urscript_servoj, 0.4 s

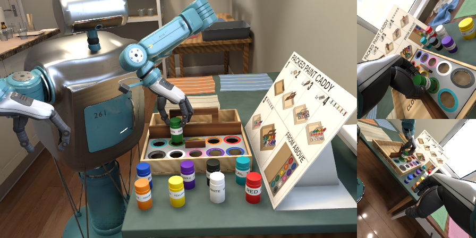R joints 91 85 -41 116 120 -86 -16, 424 -324 192, -6 4 -100, 57 82 0, 49, tips 15 15 124, 21 79 125, 4 79 126. L joints 139 7 -102 114 91 -100 126, 461 41 115, -5 12 -99, -89 -46 -1, 29, tips 15 -24 124, 21 -68 125, 4 -68 125. Torso joints 137. Base. Camera 1073 -535 518, -65 63 -42, 72 69 -7
servoj([1.5880, 1.4754, -0.7093, 2.0259, 2.0917, -1.5022, -0.2711]) # right
rq_move(124) # right
set_thumb([0.015, 0.015, 0.124]) # right
set_index([0.021, 0.079, 0.125]) # right
set_middle([0.004, 0.079, 0.126]) # right
servoj([2.4212, 0.1308, -1.7821, 1.9957, 1.5813, -1.7453, 2.1948]) # left
rq_move(177) # left
set_thumb([0.015, -0.024, 0.124]) # left
set_index([0.021, -0.068, 0.125]) # left
set_middle([0.004, -0.068, 0.125]) # left
set_torso([0.137])
set_base([0.000, 0.000, 0.0000])

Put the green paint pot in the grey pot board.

servoj([2.4096, 0.1293, -1.7922, 2.0129, 1.5597, -1.7349, 2.2232]) # left
rq_move(216) # left
set_thumb([0.015, -0.038, 0.121]) # left
set_index([0.021, -0.060, 0.123]) # left
set_middle([0.004, -0.063, 0.123]) # left
set_base([0.000, 0.000, 0.0002])
